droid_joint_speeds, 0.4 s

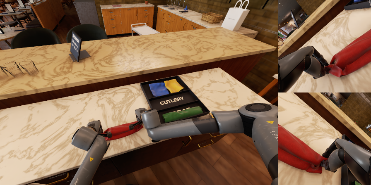R joints 64 40 -100 110 17 -58 92, 483 39 26, 0 0 -100, 93 38 0, 0, tips 15 35 123, 24 48 124, 6 47 124, -13 48 121. L joints -30 12 -20 130 -21 -70 39, 383 258 26, 0 1 -100, -93 -38 0, 0, tips 16 -34 124, 24 -52 125, 6 -50 126, -13 -47 121. Torso joints 810. Base. Head 6 46. Camera 130 8 646, 69 7 -72, 10 -100 0

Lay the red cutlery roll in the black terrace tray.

[0.02, 0.02, 0.02, 0.04, 0.03, -0.02, -0.02, 1.00, 0.000, 0.000, 0.000, 0.000, 0.000, 0.000, 0.000, 0.000, 0.000, 0.000, 0.000, 0.000, 0.02, 0.00, 0.00, 0.03, 0.01, -0.05, -0.01, 1.00, 0.000, 0.000, 0.000, 0.000, 0.000, 0.000, 0.000, 0.000, 0.000, 0.000, 0.000, 0.000, 0.004, 0.000, 0.000, 0.000, 0.00, 0.00]
